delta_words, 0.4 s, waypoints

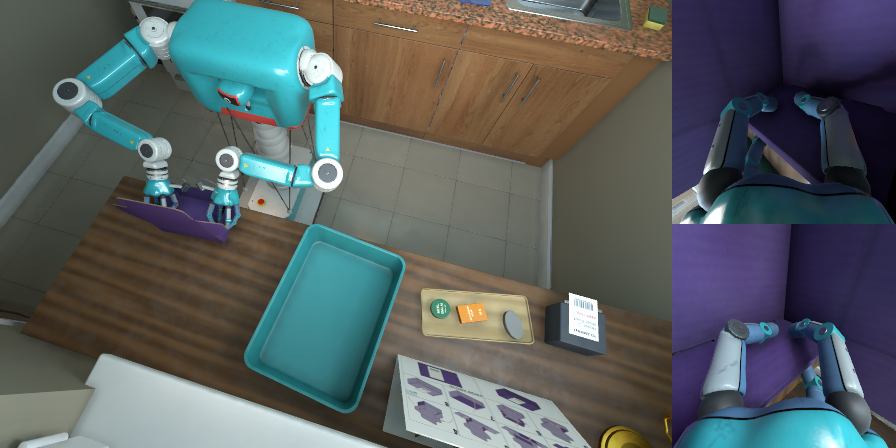R -560 953 460, -9 70 -71, -75 -52 -42, 15, tips 0 -17 121, 15 0 122, 0 11 120, -9 0 120. L -356 945 428, -22 69 -69, -54 51 68, 37, tips 0 25 127, 19 0 123, 0 -26 124, -22 0 124. Base. Camera 991, 1 91 41, 100 -1 0

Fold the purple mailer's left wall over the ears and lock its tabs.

R left 2 down 9 away 1 tipaway 1 close 15t500502499i494500498m500496499r503500499 L right 2 down 13 near 2 ccw 1 tipright 1 close 15t500481497i500500500m500502499r502500499 B500500500
